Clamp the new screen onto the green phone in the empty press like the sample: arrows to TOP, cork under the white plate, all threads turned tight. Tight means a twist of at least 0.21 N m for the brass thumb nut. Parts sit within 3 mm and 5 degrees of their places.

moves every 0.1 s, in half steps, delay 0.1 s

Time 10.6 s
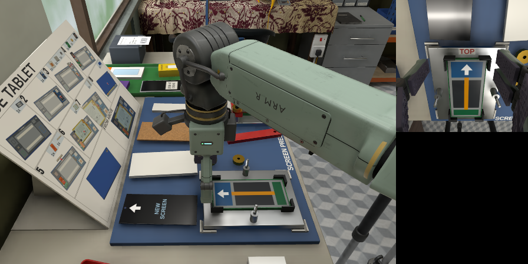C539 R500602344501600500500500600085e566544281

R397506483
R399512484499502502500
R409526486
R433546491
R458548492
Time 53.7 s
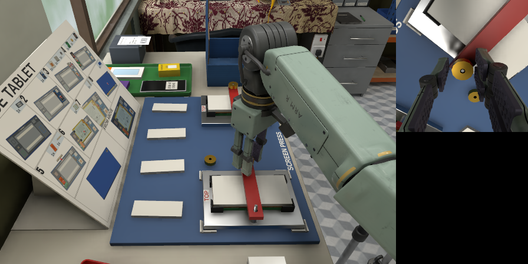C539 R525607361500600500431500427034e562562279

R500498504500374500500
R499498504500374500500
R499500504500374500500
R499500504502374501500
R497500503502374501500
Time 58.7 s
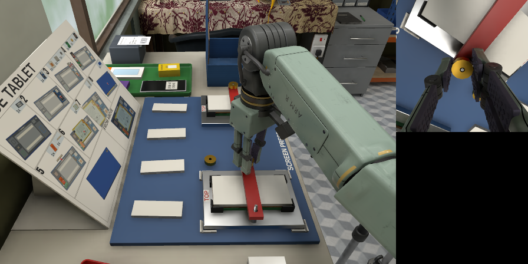C539 R525607361499600500421500438027e562562279

R501500503500390500500
R500500504500374500500
R500500504500374500500
R499498504502372501500
R499498504502372501500
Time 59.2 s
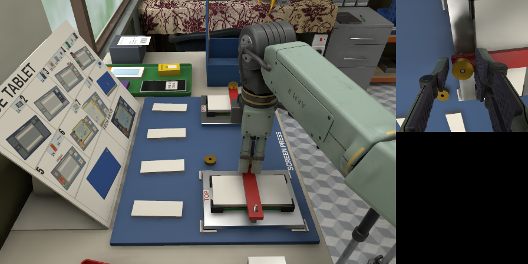C539 R525607361500600499501499400034e563554280

R497500503502372501500
R497500503500370500500
R497500503500372500500
R496500500502372501500e505482504
R496500500502372501500e504490501
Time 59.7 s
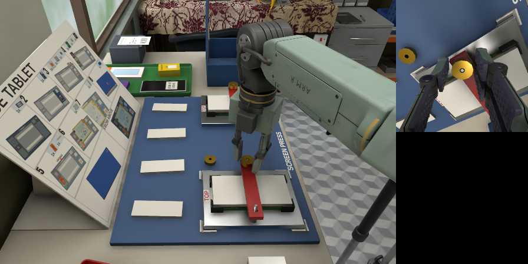C539 R525607362500600499591500458034e565544282

R496500499502372501500e500502500
R496500499500370500500e500498500
R497500497500370500500e502496501
R497500497500374500500e503498497
R498500495500374500500e503500499
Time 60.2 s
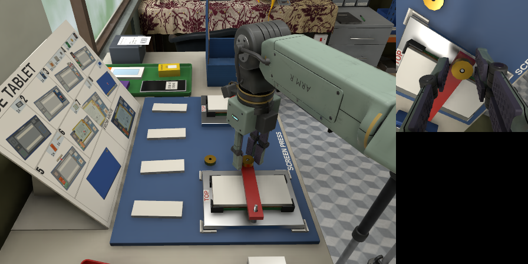C539 R524607362500600500577500564034e566542282

R498500495500374500500e500510496
R500500496500372500500
R501500496500372500500e503500497
R503500497500372500500e505496498
R503500497500372500500e500514494
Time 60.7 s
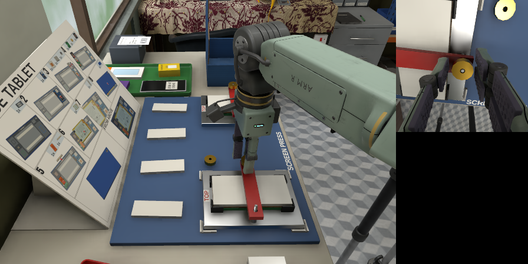C539 R523607361500600500475500597035e566542281

R501500496500384500485e503502497
R501500498500444500500
R500500500500514500500
R499500504500574500500
R499500504500608500500
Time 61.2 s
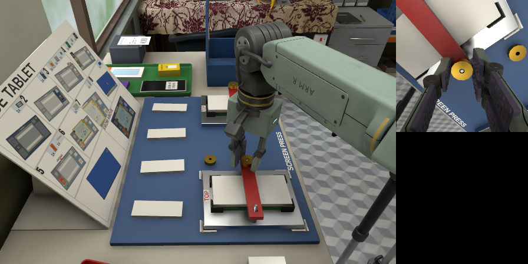C539 R524607360500600500422500562027e567543281

R499500504500624500500
R500500504500630500492e484546496
R500500504500630500500
R503500503500628500500
R503500503498628499500
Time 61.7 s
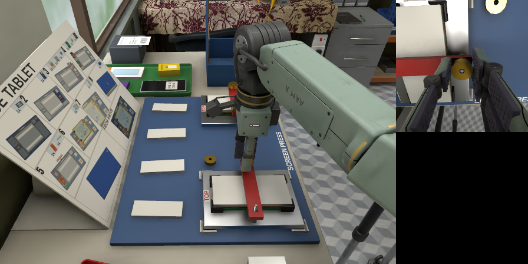C539 R523607361500600500514500599027e563553280

R503500503498628499500e486538503
R504500501500626500500e495514502
R504500501500626500500e500500500
R504500500500628500500
R504500500498630499500e503492497
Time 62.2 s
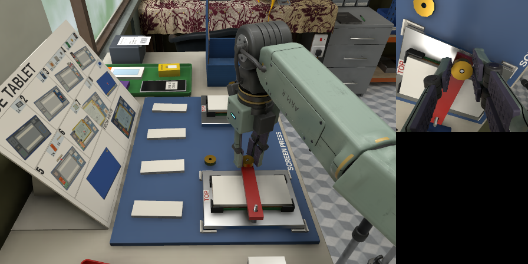C539 R524607362500600500595500530027e561559280

R505500498500628500500
R503500497500626500500e501508498
R503500497500628500500e506492496
R501500496499628502500
R501500496499630502500e500506500
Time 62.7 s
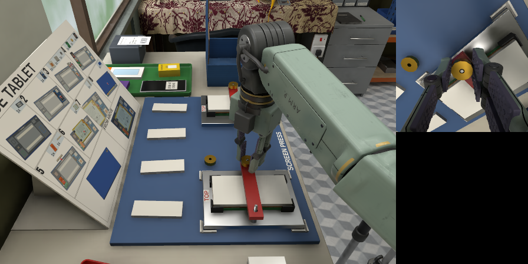C539 R525607362500600501569500427027e561559280

R500500496500628500500e505492498
R500498496500628500500
R499498497500628500500
R497498497500630500500
R497498497499620502500
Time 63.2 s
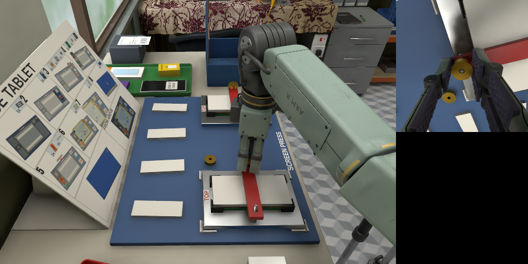C539 R525607361500600500463500407027e562561279

R498498499499578502500
hold
R499498502500506500500
hold
hold
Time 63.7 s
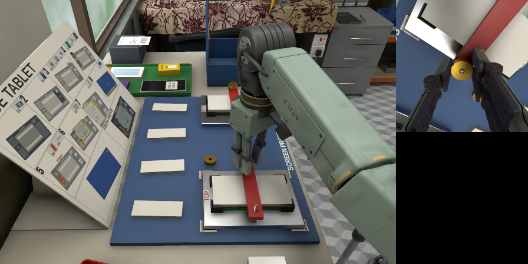C539 R525607360500600500419500442027e561565280

R501498503500492500510
R501498503500480500507
R501498503500452500500
R502500501500424500500
R502502501500410500500
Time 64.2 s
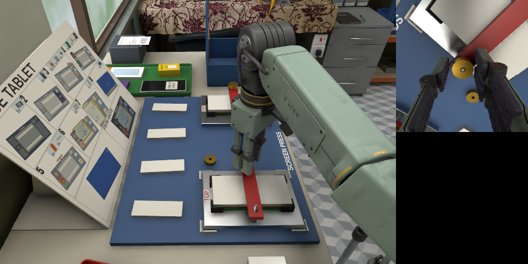C539 R525607361500600500434500425034e561563280

R501500503500408500500
R500500504500406500500
R500500504500412500479
R499500502502436501500
R500500500502462501500
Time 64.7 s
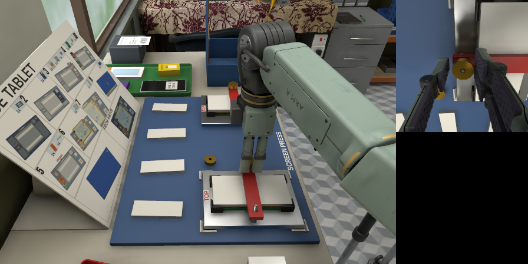C539 R525607362500600500507500400034e562557280

R500500500500484500500
hold
hold
hold
hold
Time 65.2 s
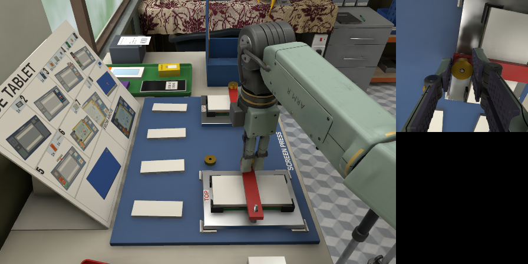C539 R525607361500600500518500402026e563556280

hold
R501500498500548500500
R501500498500590500500
R501500498500576500500
R500500500500532500500
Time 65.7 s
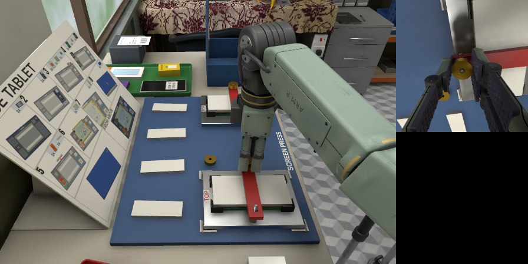C539 R525607361500600500481500402025e562558280

hold
hold
R502498501500502500510
R502492501
R500466500500492500500
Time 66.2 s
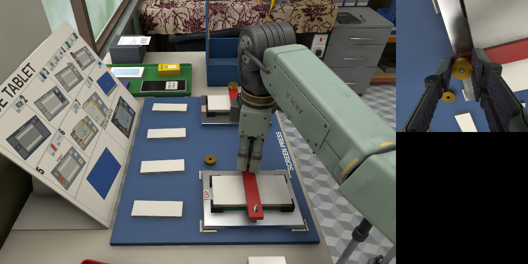C539 R525607361500600500475500403027e562559280

R495440502500476500512e505446509
R478442513500438500500e501426520
R461462523500402500500e489430532
R449484532500384500500e480444540
R444494534500378500500
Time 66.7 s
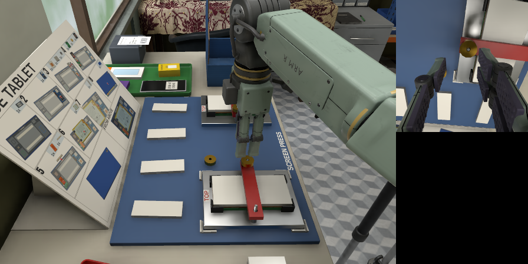C539 R520596364500600500525500403042e562547283

R445506532500380500500
R448516529501380503500e467502534
R456534526501380503500
R467550519501380503500
R479558511500386500500e485514511
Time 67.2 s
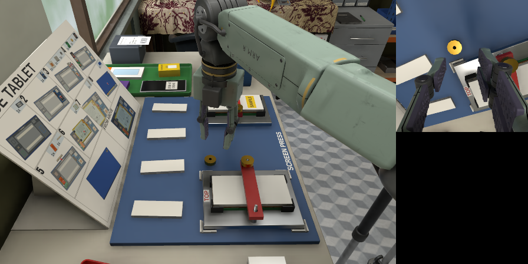C539 R507600372500600500597500475042e554542294

R490558505500398500500e485534500
R497542503500434500500e491530496
hold
hold
hold
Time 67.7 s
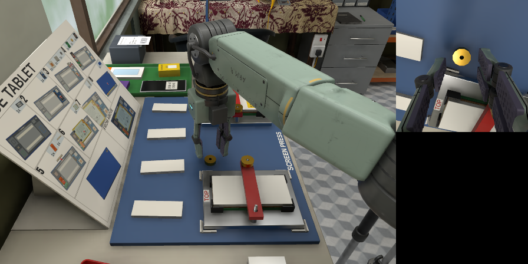C539 R505610373500600500594500533042e551546295

R498522499
R498542499500500500500
R500544500
R501528498500498500477
R500514500
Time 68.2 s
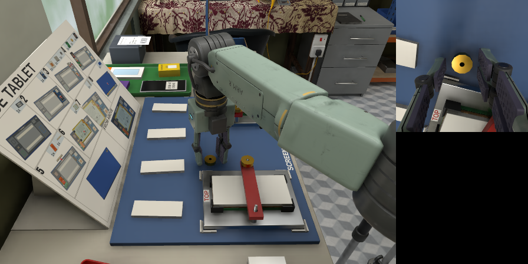C539 R505617373500600500594500533042e550549295

R500508500
R500502500
hold
hold
hold
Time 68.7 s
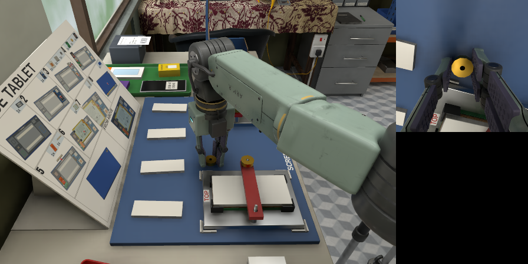C539 R505618373500600500594500534026e550549295

hold
R500500500
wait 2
R501474498500470500500
R502448494500436500500
R505432487499408502500e520460493
R511434478500392500500e524474483
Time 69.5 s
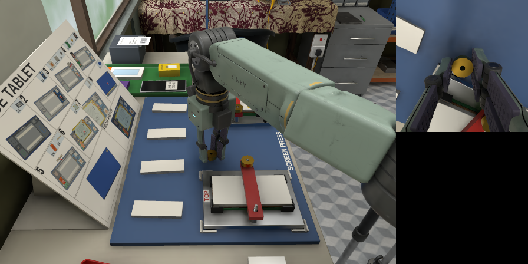C539 R505611372500600500581500559025e551546295

R518442464500382500500e529492469
R524450449500376500500e541490462
R530466441500378500500e546500454
R531480437501380498500e551498453
R533490433501378498500e559488454
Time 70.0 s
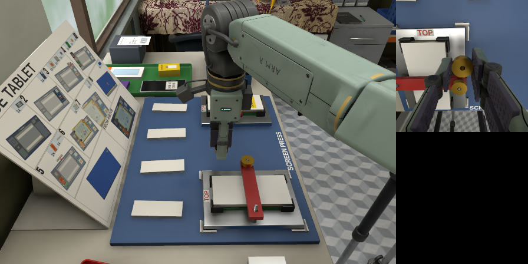C539 R511599361499600500489500599025e560542287

R533496433501380498500e559498454
R533500433498380499500e560500457
R533502433498380499500e562504458
R533502433500380500500e564502463
R533506433501380498500e571492466
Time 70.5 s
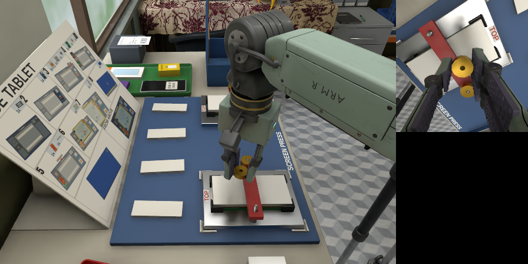C539 R520598343499600500408499538025e576541275

R527516442501390498500e564480478
R523526453501404498500e553480486
R513520473500442500500
hold
R500500500
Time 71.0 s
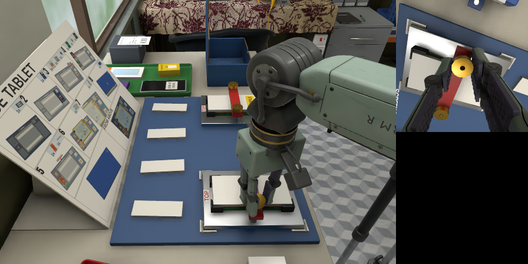C539 R525602332500600500407500464025e591539269

hold
hold
hold
R500510500
R500518500
R500520500
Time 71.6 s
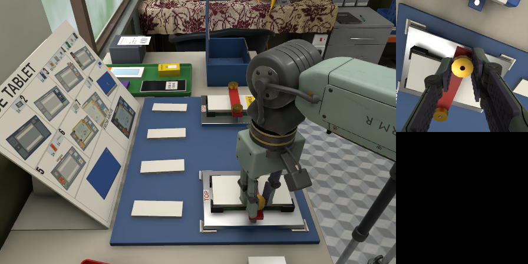C539 R525603332500600500407500464025e591539269

R500516500
hold
hold
R500502500498548499500
R500502500498596499500
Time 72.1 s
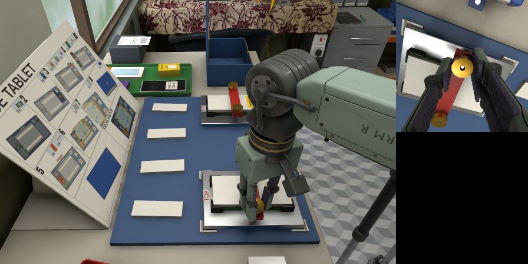C539 R525606332499600500406500466025e590540269

R500502500500622500500e488550487
R498502499500624500500
R498502499500628500500
R498502499500628500500
R500502500500624500500e486544497
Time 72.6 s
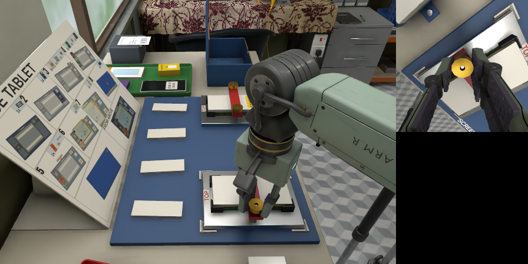C539 R525606332499600500425499566025e587550267

R499502502500624500500
R499502502498628499500
R499502502498626499500
R499502502500624500500e497502501
R499502502500626500500
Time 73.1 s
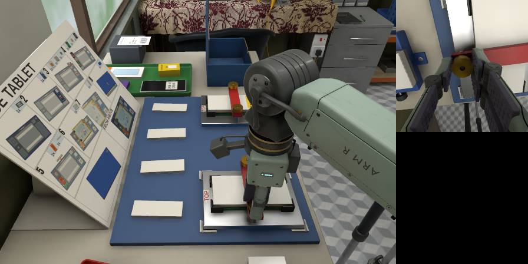C539 R525606332500600500524500597025e585559266

R501502503500626500500e500500500
R501502503500624500500e502494501
R501502503500626500500
R502502501500628500500e499498502
R502502501500626500500e502494501
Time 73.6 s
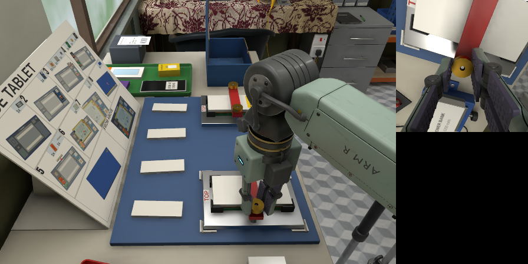C539 R525606332500600500597500522025e585558266

R502502501500626500500
R502502501498624499500e501500498
R502502501500626500500e499496502
R502502501500624500500
R503502499500626500500e500506500
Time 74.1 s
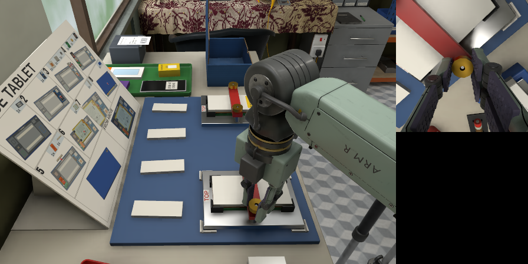C539 R525606332500600500563500423025e585558266

R503502499500624500500e502496501
R503502499500626500500
R501502498500624500500
R501502498500618500500
R501502498500574500500
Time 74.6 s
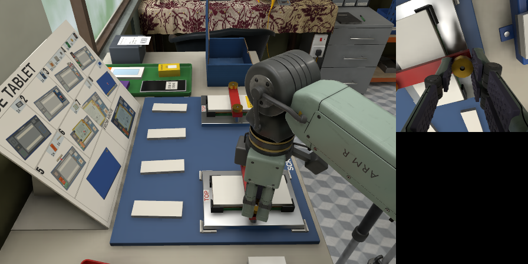C539 R525606332500600500460500408025e584561266

R500502500500530500500
hold
hold
R503502499500478500510
R505502498500452500509
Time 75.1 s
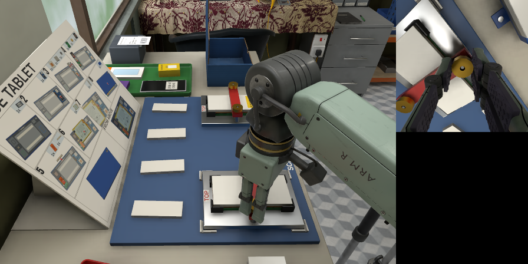C539 R525606332500600500441500419025e584563266

R507502498500416500500
R506502500499388497500
R506502502499372497500
R503502503501368498500
R499500504500368500500
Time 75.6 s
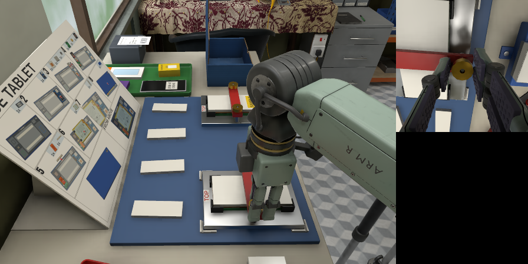C539 R526606332500600500521500402033e585558266

R497498503500370500500
R497498503500372500500
R496500500502374501500e511452511
R496500500502374501500
R496500499500374500500e507464509
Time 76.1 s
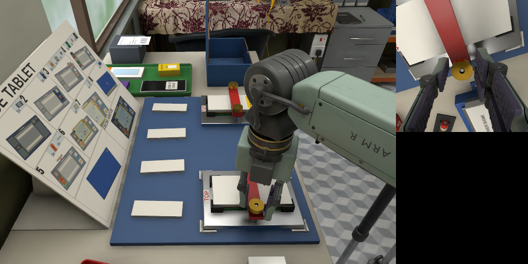C539 R525606333500600500598500478034e587547268

R496500499500372500500e501492503
R496500499500374500500
R496500499500374500500e498504499
R497498497500374500500e500500500
R498500495500374500500e500514494
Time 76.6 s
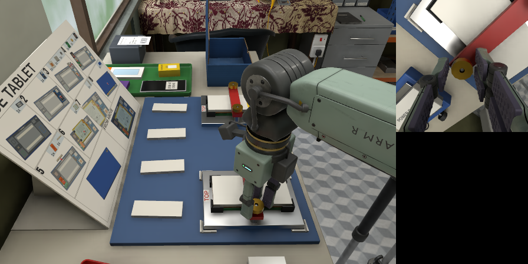C539 R524606333500600500561500579034e588542269

R500500494500374500500
R501500496500374500500e503504497
R501500496500372500500e504498500
R501500498500372500500e501508496
R501500496500374500500e502498501
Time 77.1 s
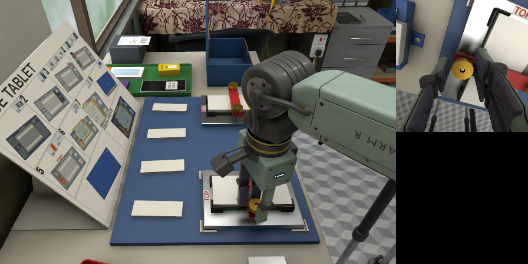C539 R524606332500600500457500590034e589543268

R503500497500372500500e503500499
R505500498500384500485e503504497
R503500499500442500500
R500502500500512500500
R497500501500576500500
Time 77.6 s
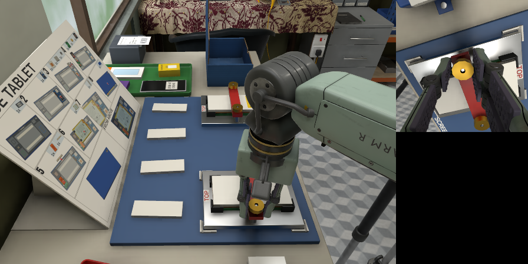C539 R524606331499600500405499530026e590544268

R499500504498610499500
R499500504498626499500e483546493
R499500504500630500500
R500500504501632498500
R500500504500630500500
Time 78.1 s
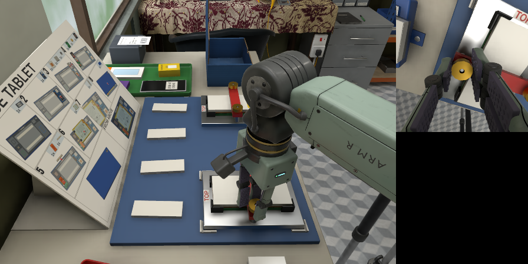C539 R524606332499600500472500596025e586553266

R501500503500628500500
R503500503500626500500
R503502503498628499500e498502499
R503502503498628499500
R504502501498630499500e500496500
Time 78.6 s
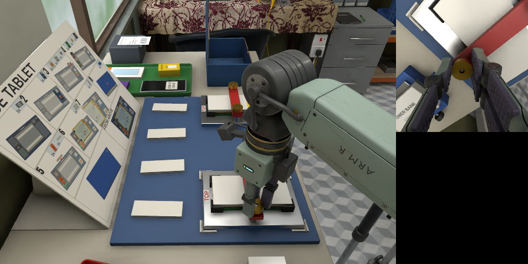C539 R524606333500600500575500566025e584559266

R504502501500628500500e504492500
R504500500500628500500
R504500500500628500500e503502499
R505500498500630500500e502500501
R503500497500626500500
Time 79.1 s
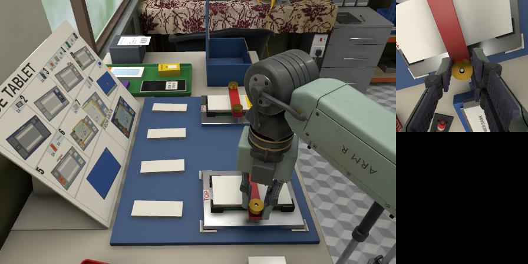C539 R525606333500600500592500461025e584559266

R503500497500628500500e502498501
R501500496500628500500e504492500
R501500496500628500500
R501500496500628500500e505498498
R500500496499628502500e504496500
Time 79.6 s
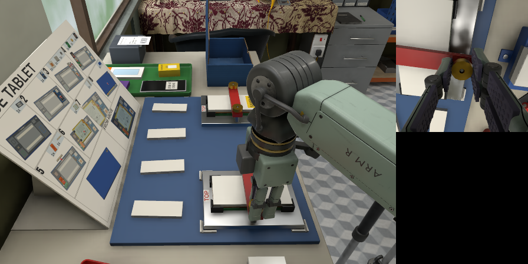C539 R526606332500600500505500400025e585560265

R499500497499620502500
R499500497500576500500
R500500500500532500500
hold
hold
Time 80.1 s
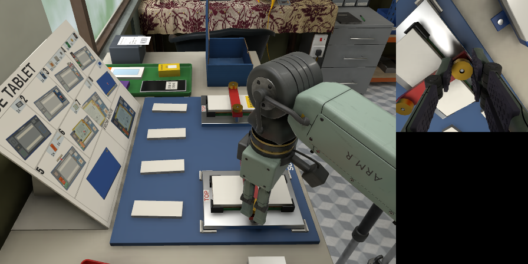C539 R526606332500600500440500420025e585561265

R501500503500492500510
R501500503500474500509
R501500503500436500500
R501500503500398500500
R500500504500378500500
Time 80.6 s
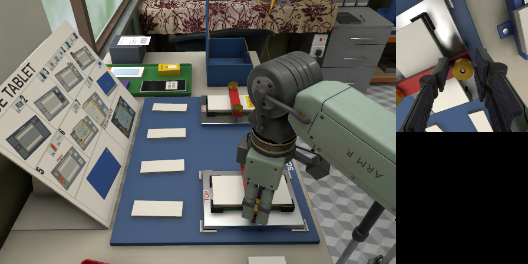C539 R526606332500600500467500406034e586560265

R499500504500370500500
R497500503500370500500
R497500503500374500500e510452508
R497500501500372500500
R497500501500372500500
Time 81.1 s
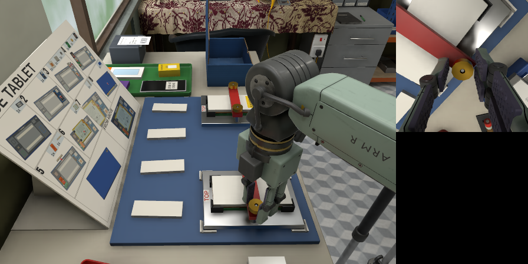C539 R525607333500600500570500429034e587549267

R496500500500372500500e504472506
R496500500502374501500e501492503
R496500500502374501500e501492503
R496500499500372500500e498504499
R497498497500374500500e500500500
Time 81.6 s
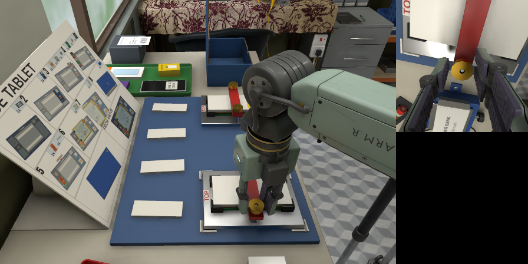C539 R524607333500600500594500534034e588542269

R497500497500374500500e499510497
R498500495500374500500
R499500497500374500500e501504498
R500500496500374500500e503498499
R501500496500374500500e501504498
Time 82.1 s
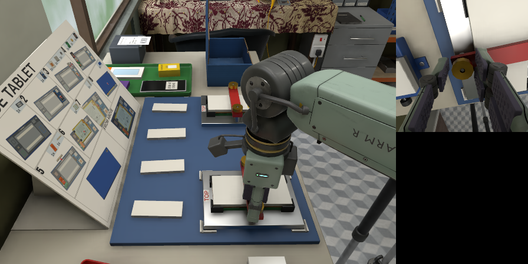C539 R524606332500600500510500599034e588542269

R502500494500372500500e504496501
R503500497500370500500e503506497
R503500497500372500500e503502499
R503500499500382500485
R503500499500434500500
